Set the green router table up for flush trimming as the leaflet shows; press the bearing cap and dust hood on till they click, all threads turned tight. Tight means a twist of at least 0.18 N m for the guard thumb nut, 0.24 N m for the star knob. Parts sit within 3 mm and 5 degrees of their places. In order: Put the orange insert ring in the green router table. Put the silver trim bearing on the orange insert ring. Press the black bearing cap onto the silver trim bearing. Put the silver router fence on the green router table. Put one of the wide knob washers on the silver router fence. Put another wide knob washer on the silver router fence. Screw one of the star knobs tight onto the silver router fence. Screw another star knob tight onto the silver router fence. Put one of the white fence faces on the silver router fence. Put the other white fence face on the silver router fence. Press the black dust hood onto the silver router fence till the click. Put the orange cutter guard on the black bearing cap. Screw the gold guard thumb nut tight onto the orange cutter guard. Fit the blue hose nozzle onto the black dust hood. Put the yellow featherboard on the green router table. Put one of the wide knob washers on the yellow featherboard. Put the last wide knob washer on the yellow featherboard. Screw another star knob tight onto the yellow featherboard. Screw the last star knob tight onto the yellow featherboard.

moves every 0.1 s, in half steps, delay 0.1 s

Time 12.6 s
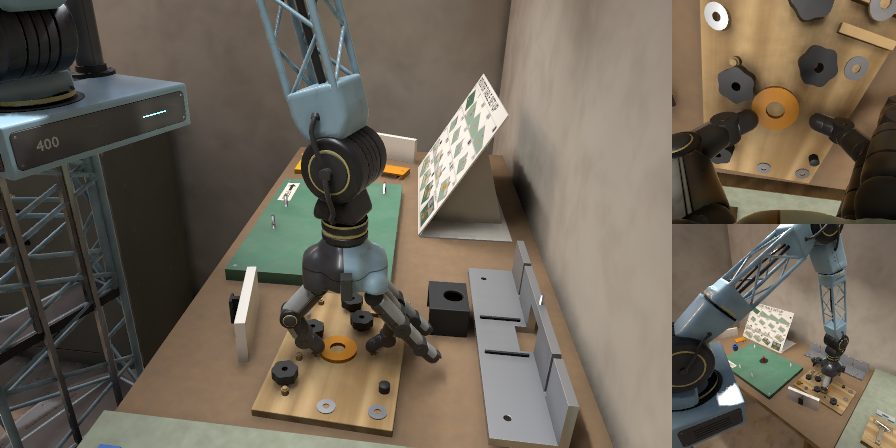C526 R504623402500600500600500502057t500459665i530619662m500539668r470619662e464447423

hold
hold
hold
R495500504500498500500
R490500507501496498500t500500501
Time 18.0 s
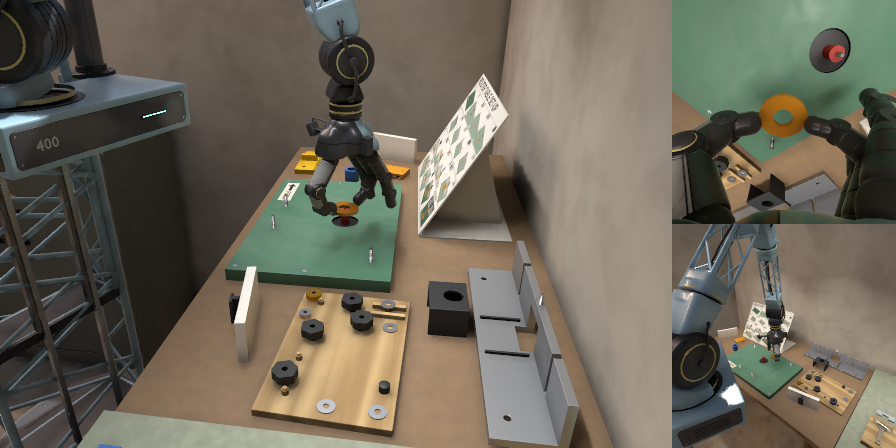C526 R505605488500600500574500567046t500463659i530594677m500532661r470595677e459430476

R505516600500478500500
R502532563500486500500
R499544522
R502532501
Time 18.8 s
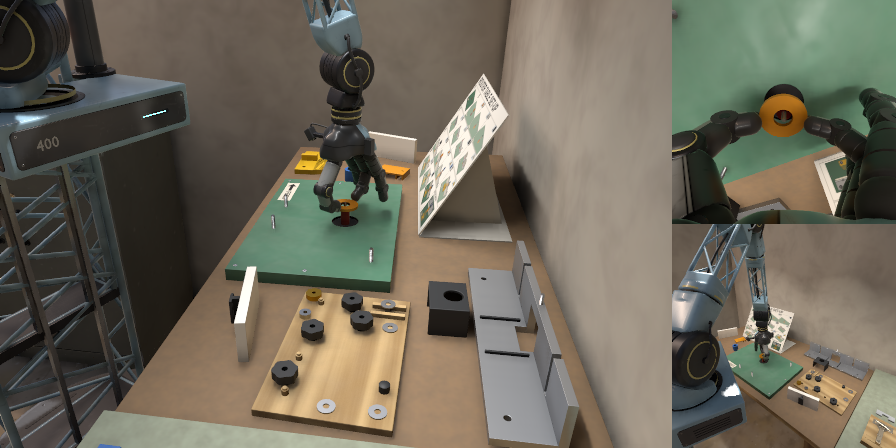C526 R506613508500600500563500578046t500463659i530594677m500532661r470595677e465437489

hold
hold
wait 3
R499500502
R500504503
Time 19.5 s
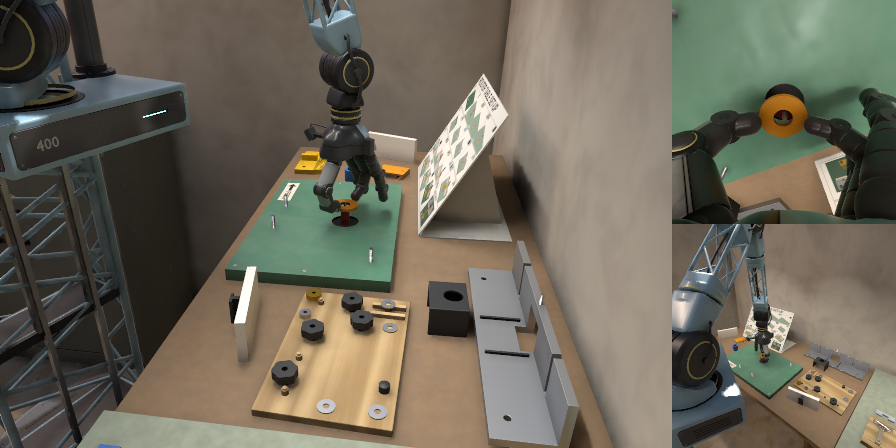C526 R506613507500600500563500578046t500463659i530594677m500532661r470595677e465437489

R502506501
R502508501
R500510500
R498512499501500498500
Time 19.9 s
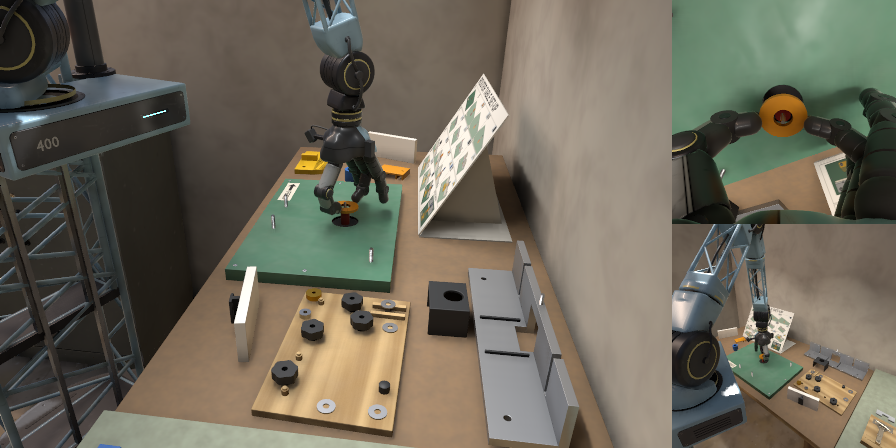C526 R506615508500600500563500578046t500463659i530594677m500532661r470595677e465438490

R498510499504500495500
R498510499506500495500
R498510499507500493500
R501510498507500493500t500505497m500494499
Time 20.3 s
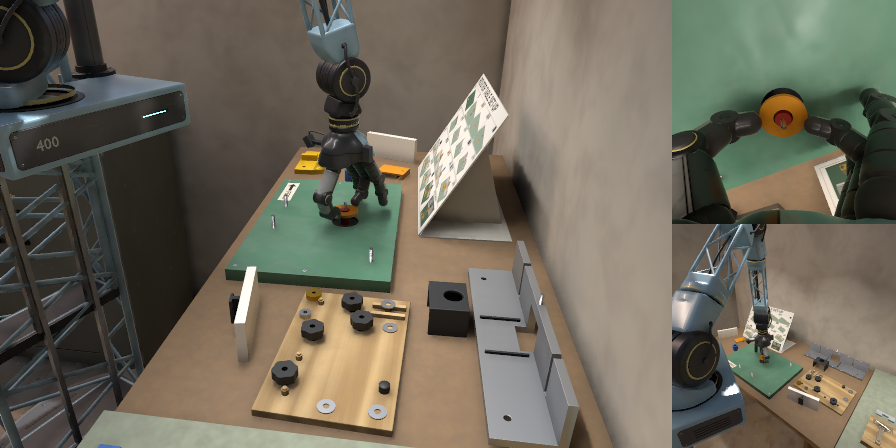C526 R506617508502600503563496578046t500463659i530594677m500532661r470595677e467439489

R500510500507500493500
R498510499508500496500
R498510499506500495500
R501510498505500496500
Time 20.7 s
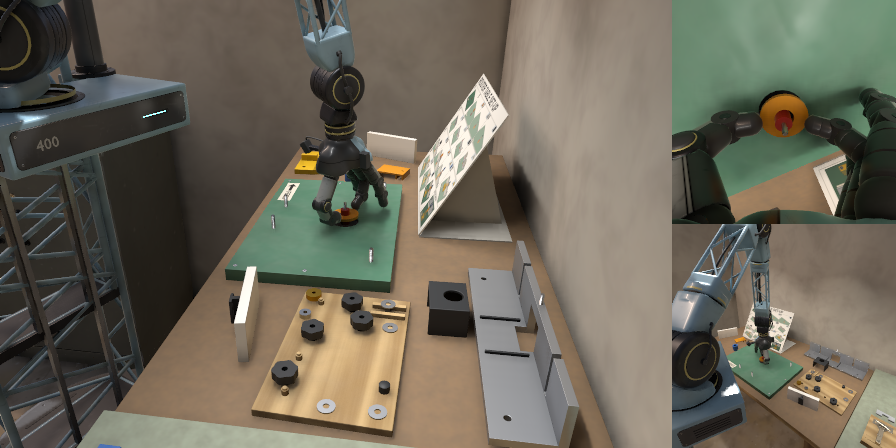C526 R506619508507599508563490577046t500464658i530594677m500533662r470595677e469440485

R499510502m500492497
R498510499
R497506498
hold
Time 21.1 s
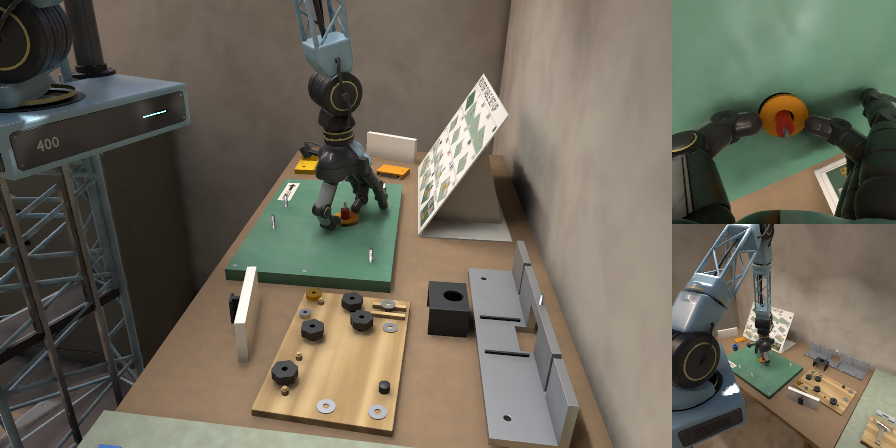C526 R506621508508599510562487577046t500464658i530594677m500533662r470595677e470442483

R498500496
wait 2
R500500500
Rt500502499m500496498
Rt500501500m500499500
Rt500500501m500501501
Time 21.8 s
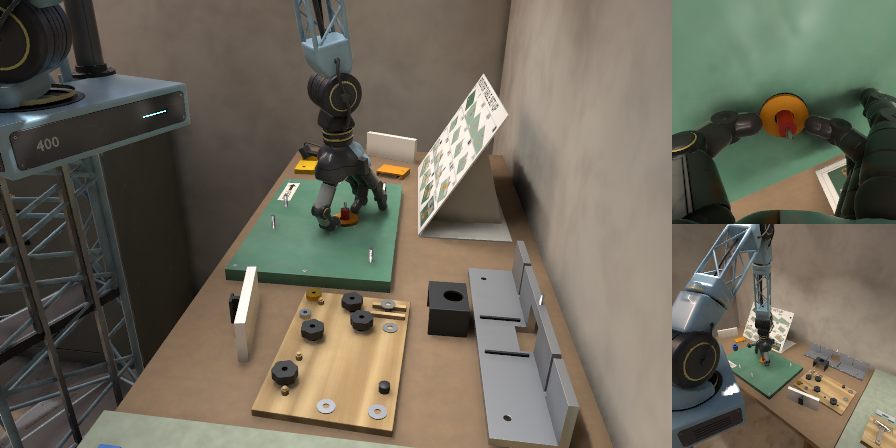C526 R505621507508599510562488577046t500464658i530594677m500533662r470595677e470442483

Rt500499502m500501502
Rt500498503m500502503
Rt500498504m500502504
Rt500496504
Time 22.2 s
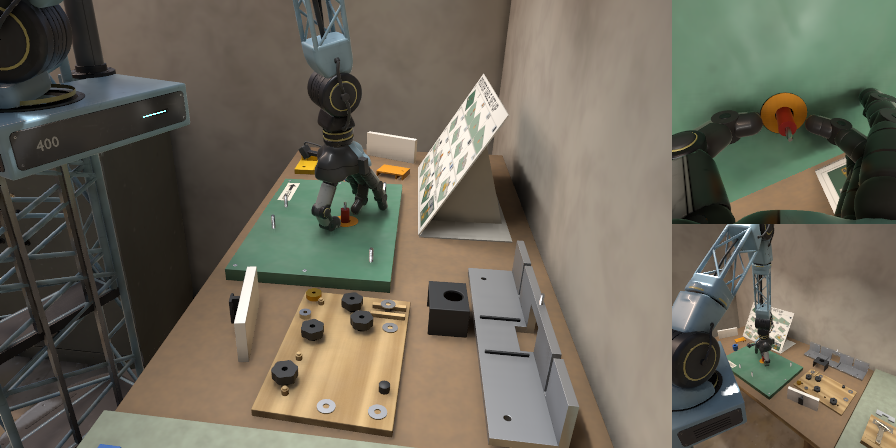C526 R505621507508599510562488577047t500464659i530594677m500535663r470595677e470442483

Rm500501502
hold
Rt500496501
R498504499t500496500
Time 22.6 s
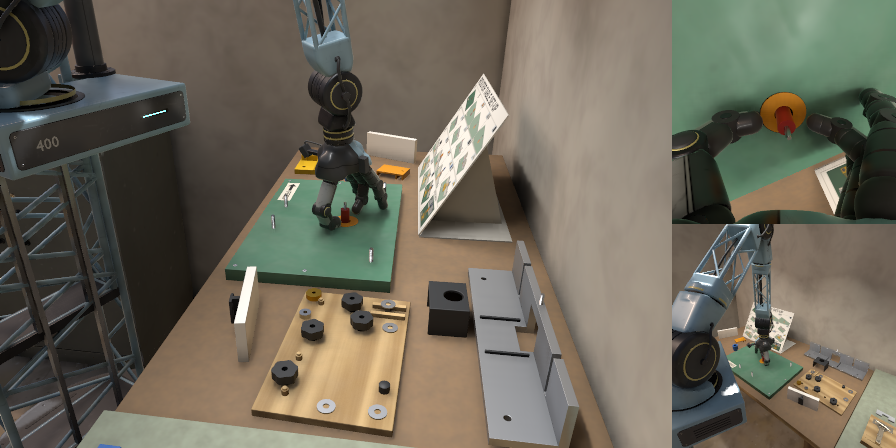C526 R506621507507599509562488577049t500464661i530594677m500537667r470595677e470441483

R498500499t500496499
R498490499t500497499
R500480500t500498498
R500470500t500499502i500514493m500501500r500514493
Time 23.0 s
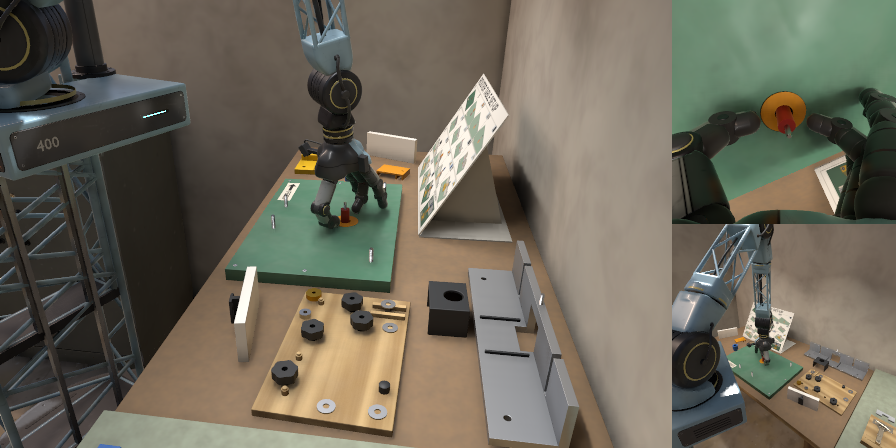C526 R505620507508599510562488577052t500461660i530594677m500537667r470595677e470441483

R500464500t500499503i500517491r500520488
R500468500t500499504i500517490m500502500r500521487
R500484500i500515489r500517488
R500496500i500514490r500512491
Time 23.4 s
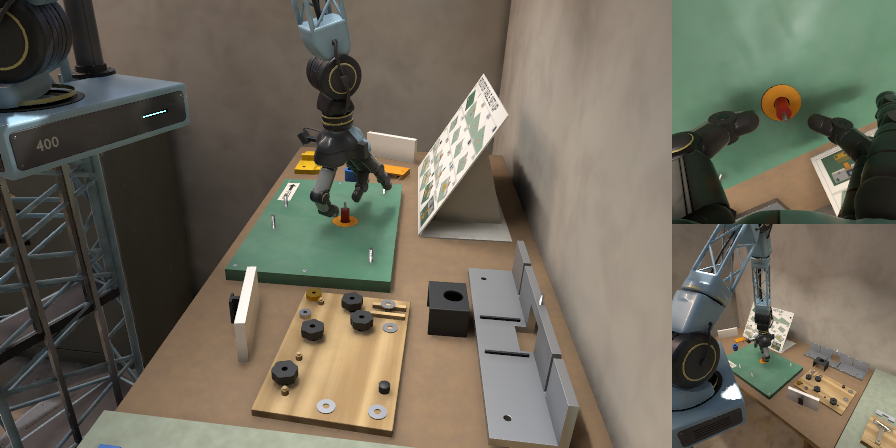C526 R505613507508599510562487577055t500460662i530611668m500538667r470615665e465436481

Rt500500501i500511491r500507494
Rt500499501
R499492494500502500500t500503495i500503497m500497495r500502498
R498478486500506500500t500508494m500493494
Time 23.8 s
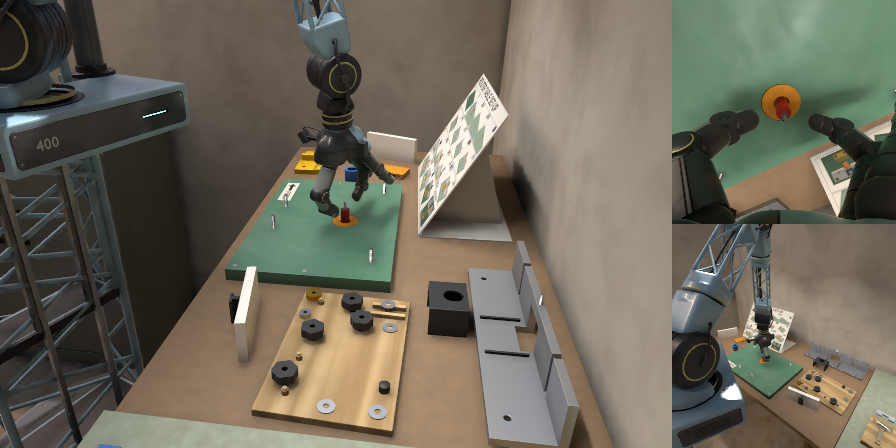C526 R505613507508599510563487577056t500459664i530623658m500538666r470622660e465435480

R492470467499514502500t500511494m500491494
R485472442499524502500t500509497m500490497
R483480428498532503500m500494499
R481488420498536503500t500503500m500495500
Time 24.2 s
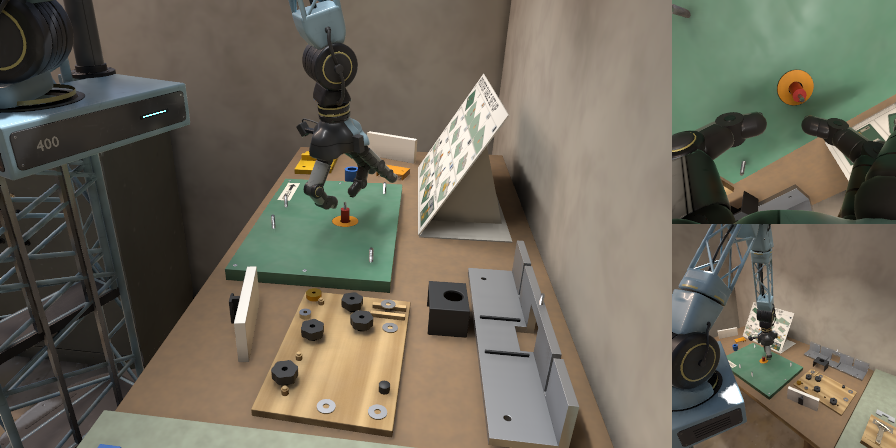C526 R503607499508599508572488568035t500470657i530624657m500528660r470622660e460431477

R480494419498536503500t500503501m500496500
R482496418498536503500t500503501m500499500
R481496417498536503500t500505499i500497503m500497498r500501499
R481498420498536503500t500501500i500501500m500499500r500503497
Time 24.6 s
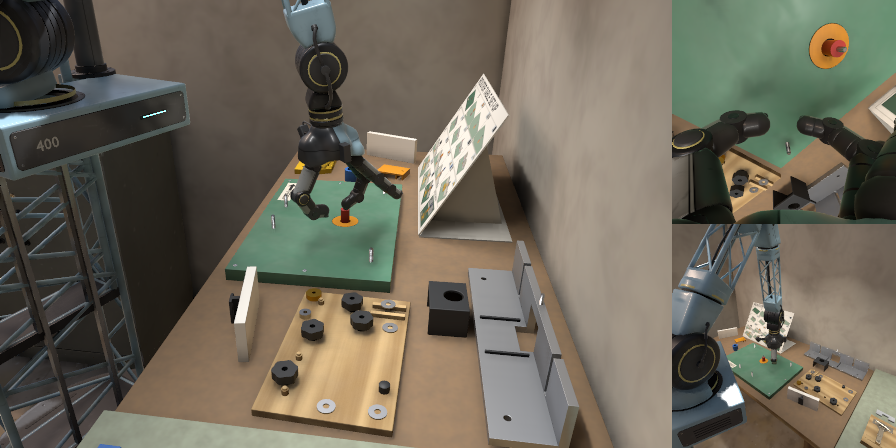C526 R500606481508600505588491547028t500473658i530624657m500525660r470622659e457428470

R480500419496536505500i500500501m500498500r500502498
R481500417496536505500t500500499i500497503m500496499r500501499
R482500418499536504500t500500501i500500499m500500501r500505496
R482500418499534504500t500500501i500501499
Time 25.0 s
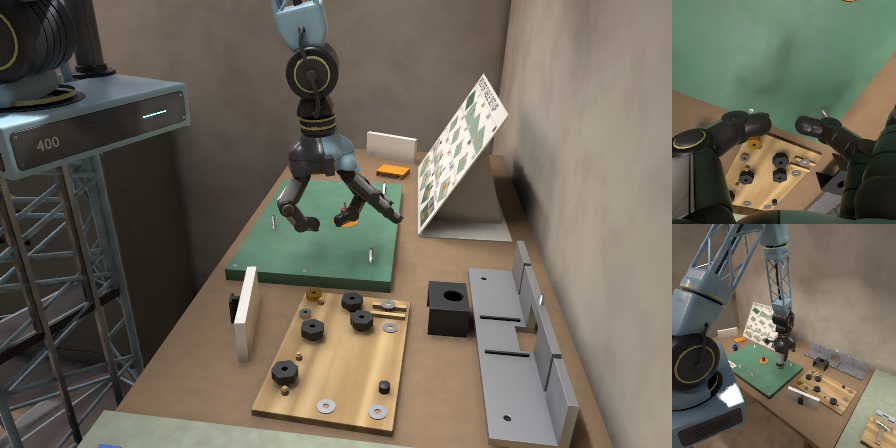C526 R496606464506600501597494522024t500474657i530623659m500522659r470621661e456426464

R482502418499536504500t500500501m500502501r500504496
R481504420498536503500r500501499
R480508419499536504500i500504497
R481512417499534504500
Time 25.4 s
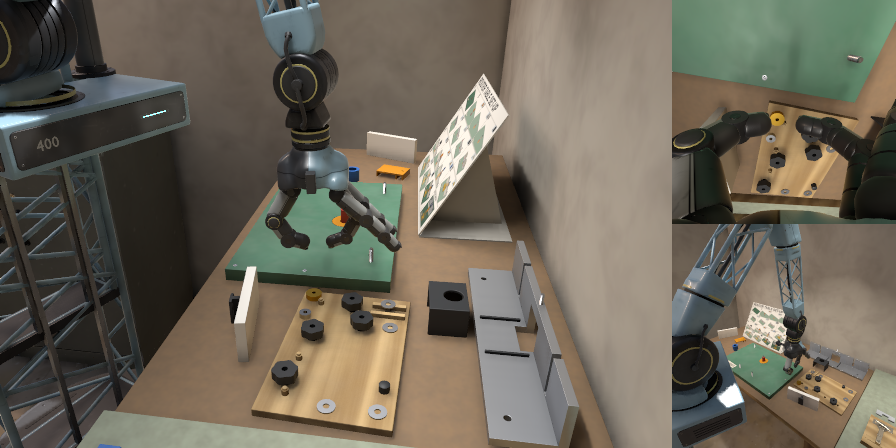C526 R492606446503600500600497495026t500474658i530623659m500523660r470625657e455427455

R482522418500536503500i500501498
R483532421500534503500i500501499
R485540435500528503500
R492544460499516502500
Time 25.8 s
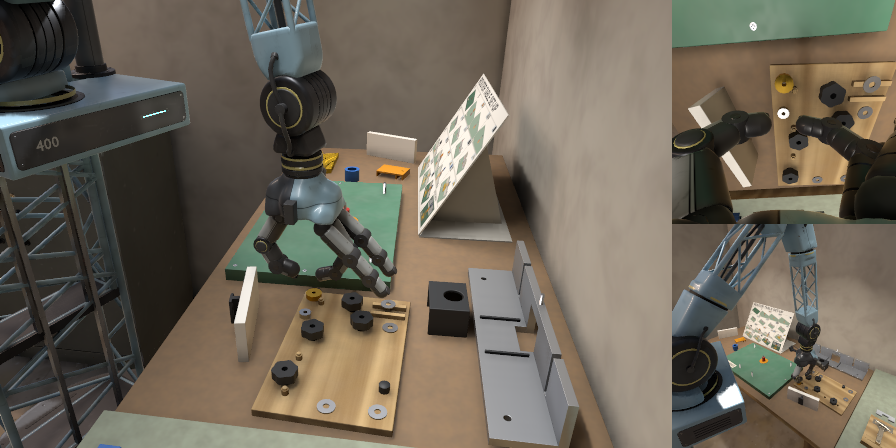C526 R489612429501600500595500470026t500474658i530625657m500523660r470625657e457431444

R494536484499508502500
R499518494
R500506497
hold
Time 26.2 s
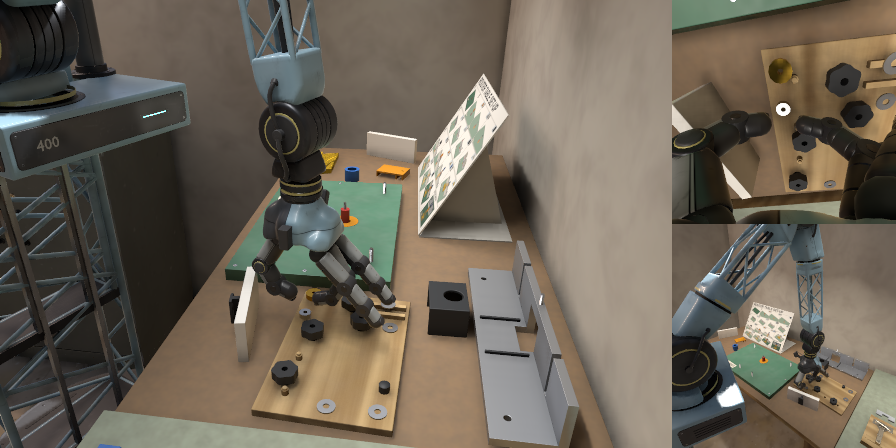C526 R488618426500600500594500465026t500474658i530625656m500523660r470625657e461436439

hold
hold
R500510500
R500520500501502498500
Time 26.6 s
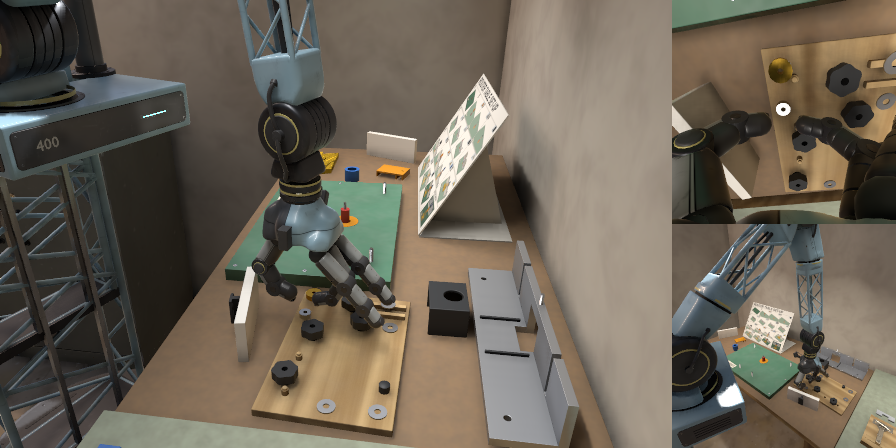C526 R488618426500600500594500465026t500474658i530625656m500523660r470625657e462437439

R500528500
R499528502
R500520503498500499500
R499512502
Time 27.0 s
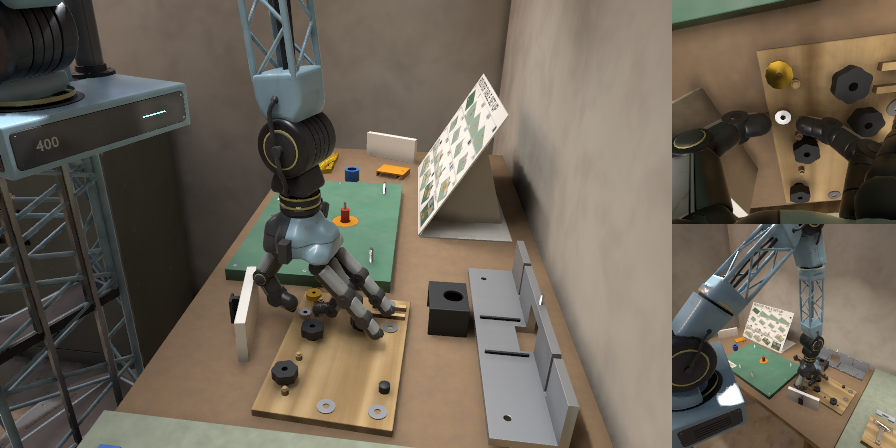C526 R488624426500600500593500464026t500474658i530625656m500523660r470625657e465441436

hold
hold
R501500498
hold
R500500500t500502500m500498500
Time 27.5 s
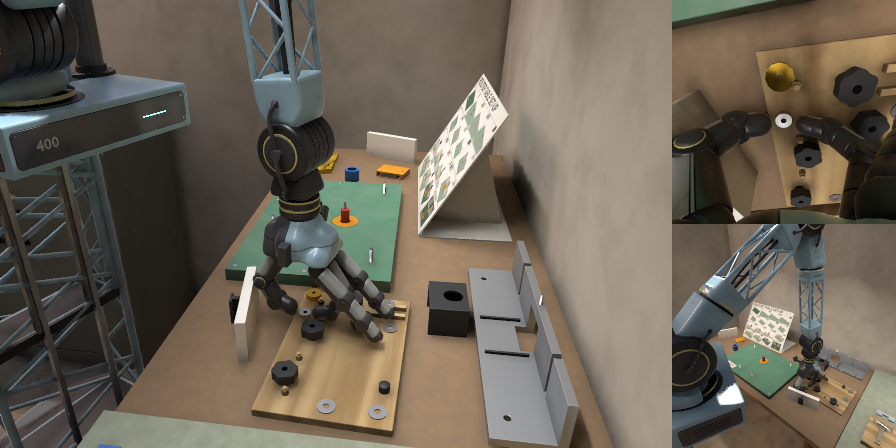C526 R488625426501600500593499464026t500474658i530625656m500523660r470625657e466442436

Rt500505500m500495500
hold
Rt500505500m500495500
Rm500495500
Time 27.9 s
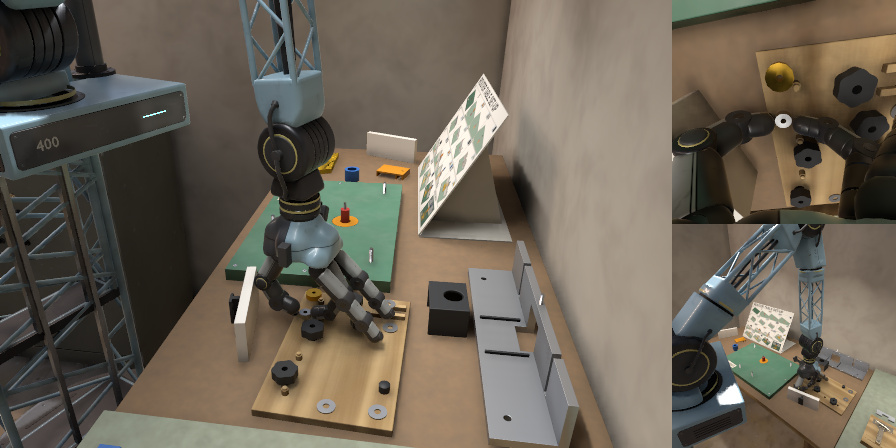C526 R488625426501600500593499464018t500478658i530625656m500519660r470625657e466442436

Rt500503500m500495500
Rt500504499m500495500
Rt500500499m500499499
Rt500501498i500496504m500496498r500496503
Rt500501498i500493506m500495497r500493506
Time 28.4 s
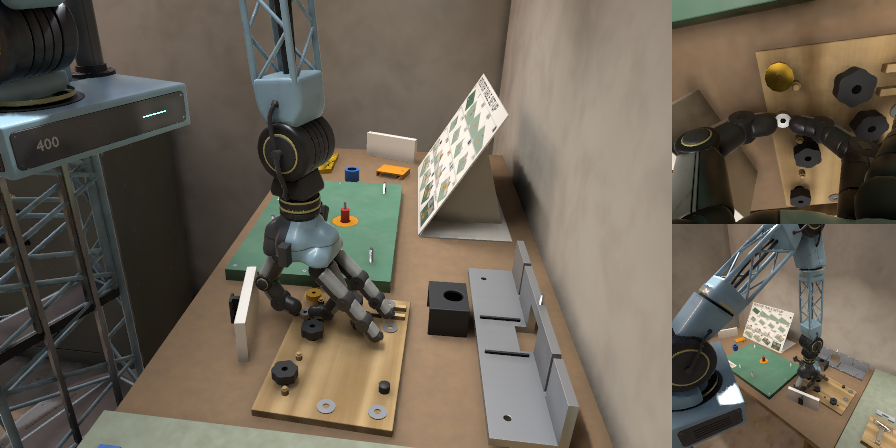C526 R488625426501600500593499464012t500481659i530625656m500516661r470625657e466442436

Rt500503498i500493506r500493506
Rt500503499i500492506r500492506
Ri500492506r500492506
R500498500i500492506r500492506
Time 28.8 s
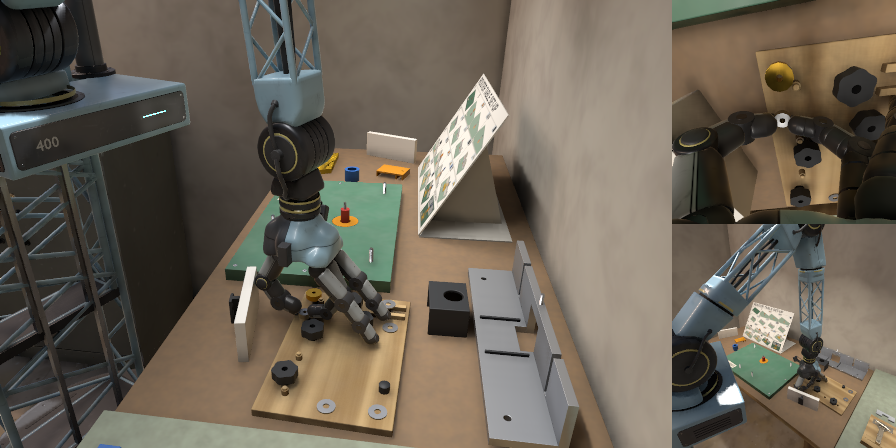C526 R488625426501600500593499464011t500480657i530619662m500514659r470617663e466442436

R500494500i500492506r500492505
R499486502i500492505m500495498r500492505
R499480502t500503499i500493505
R501468506i500494504r500494504
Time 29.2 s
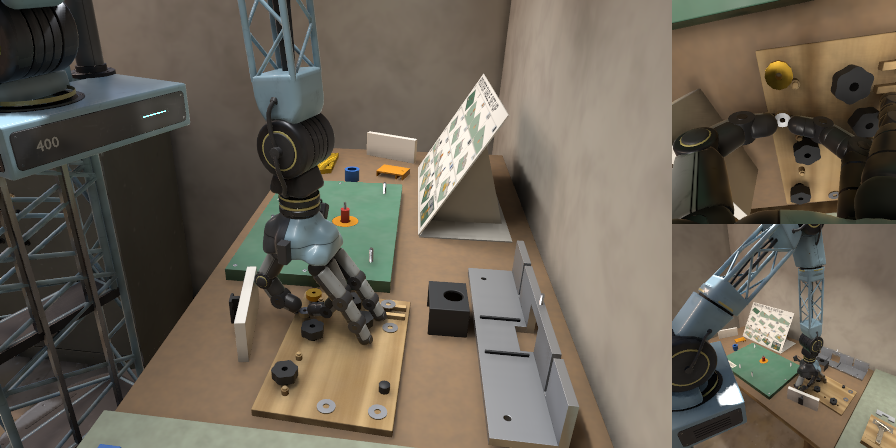C526 R488623426501600500593499463010t500481658i530611668m500514660r470608670e465441437

R503458512502496501500i500495503r500495503
R509448539500488500500i500498501
R515448565500482500500
R522458590499476502500i500498501r500499500
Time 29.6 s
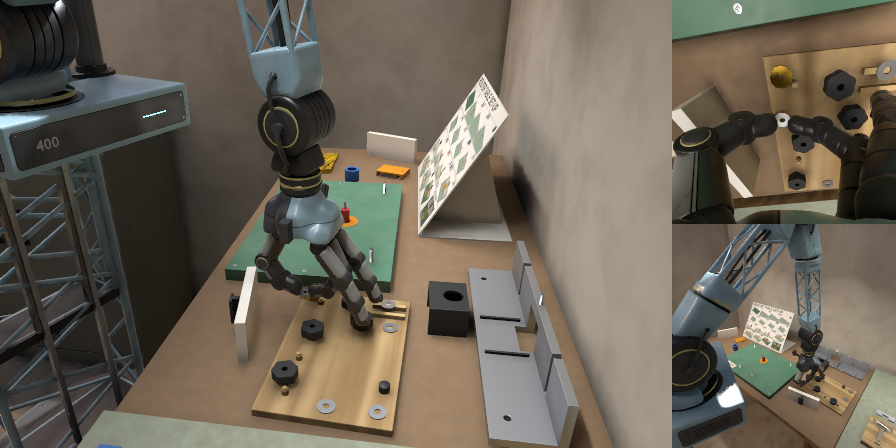C526 R489615429501600500594499467010t500481658i530604672m500514660r470602673e460434442

R526472598500474503500
R525484602502474501500
R525492602500472500500
R526496605500472500500
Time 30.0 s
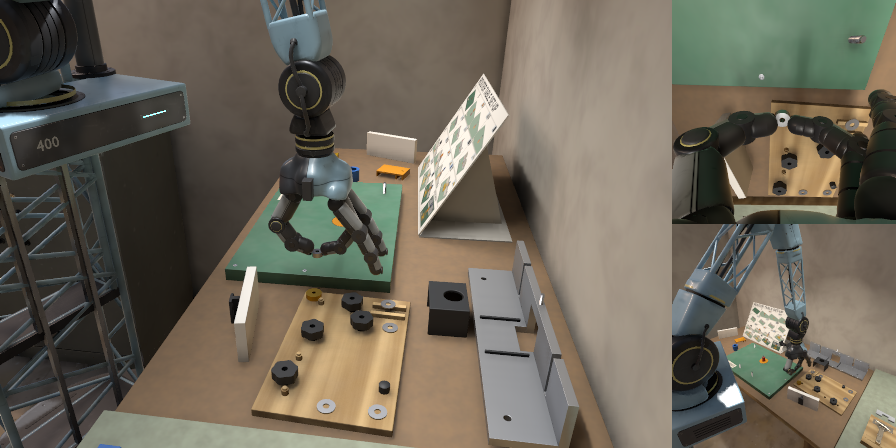C526 R494608449500600500599500485010t500481658i530603673m500514660r470601673e458429457

R527498606500472500500
R527500603502472501500
R524500604502472501500
R526500605500474500500e504508570
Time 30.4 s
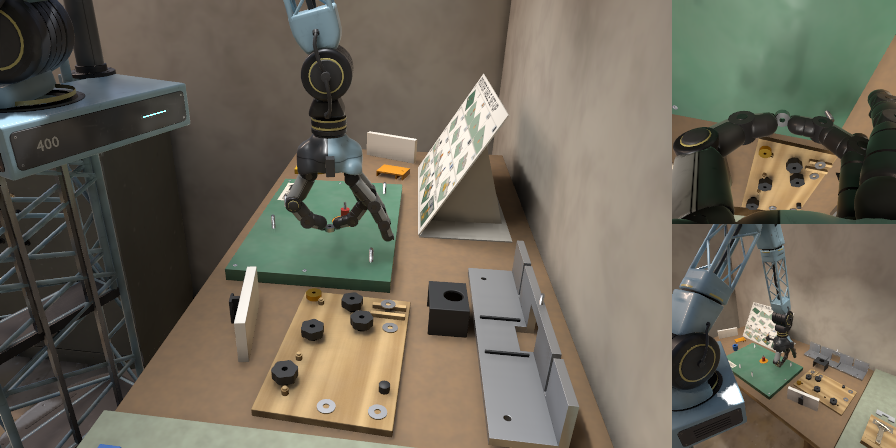C526 R499608472500600500600500506010t500481658i530603673m500514660r470601673e459429472

R524500604500474500500e501510570
R525498602501472498500e502510563
R523500595501474498500e501510553
R520502576501480498500
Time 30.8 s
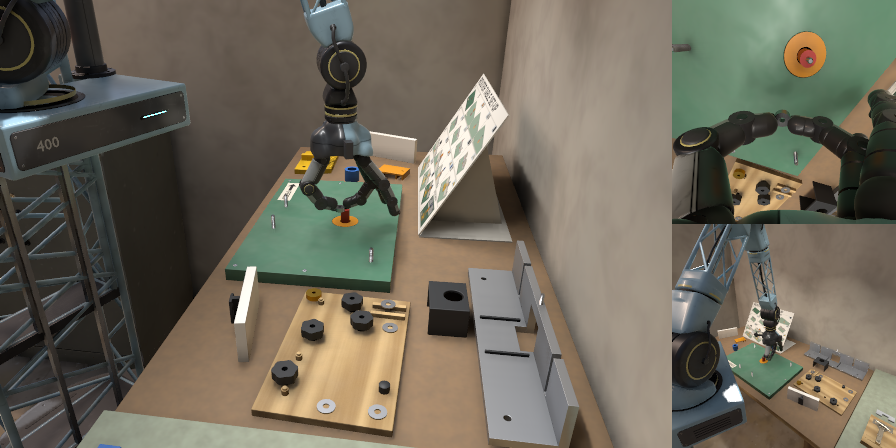C526 R504608494500600500597500526010t500481658i530603673m500514660r470601673e459431487

R513508554502486501500
R507506525
R503502507
hold
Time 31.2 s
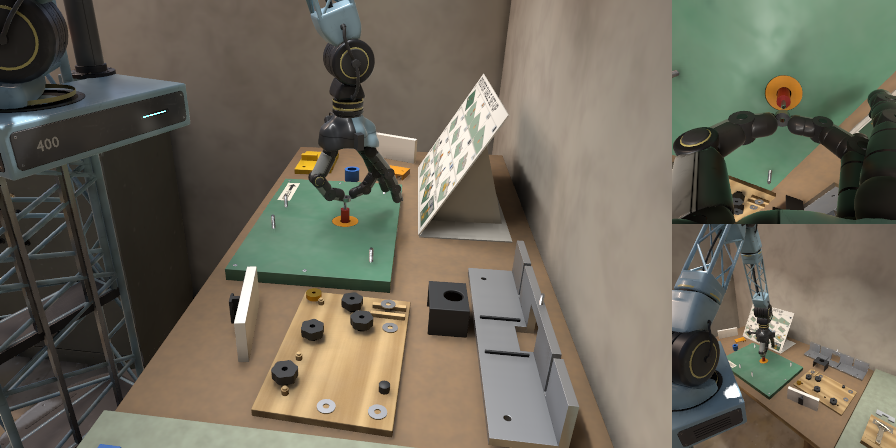C526 R506609506499600500593501536010t500481658i530603673m500514660r470601673e460434493

hold
hold
hold
hold
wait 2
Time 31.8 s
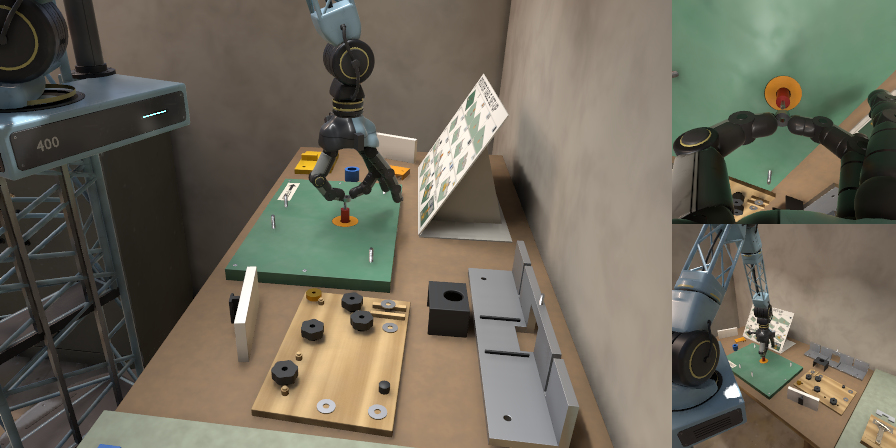C526 R506609506500600500593500536010t500481658i530603673m500514660r470601673e460434493

R499500502
R498500506497500500500
R497502508
R497504510498500503500
R498508506
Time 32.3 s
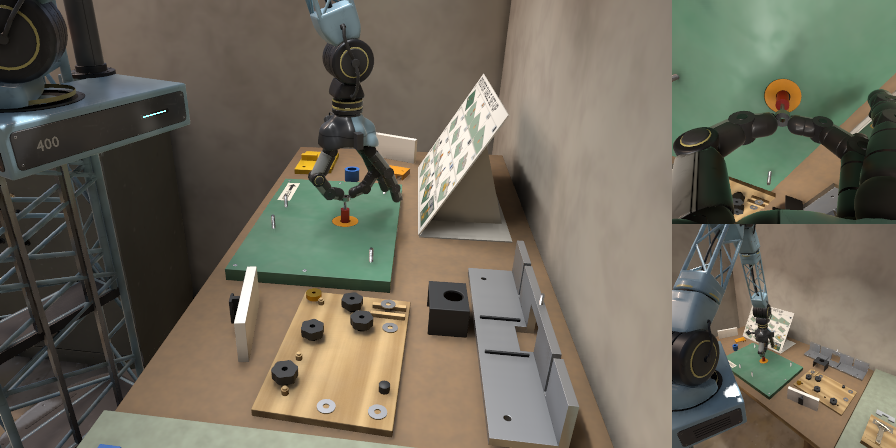C526 R506609507499600499593501536010t500481658i530603673m500514660r470601673e460434495

R498510503
R497512500
R498512499
R500510500
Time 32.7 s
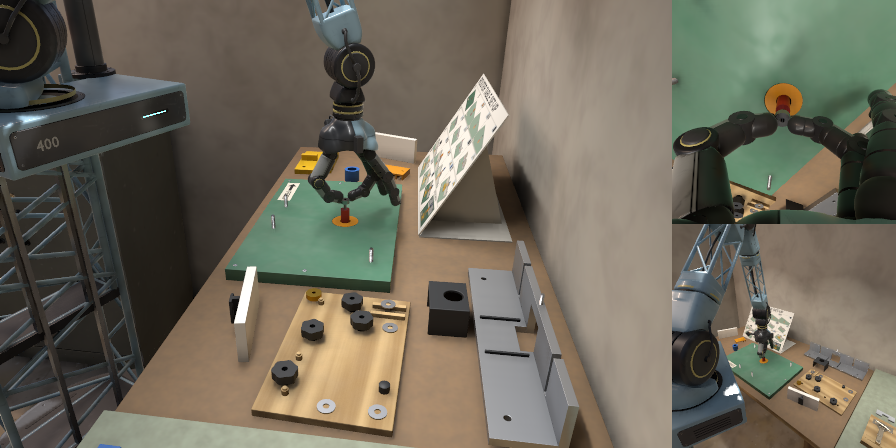C526 R506611508498600499593502536010t500481658i530603673m500514660r470601673e461436496

R500510500
R500510500
R500512500
R500510500
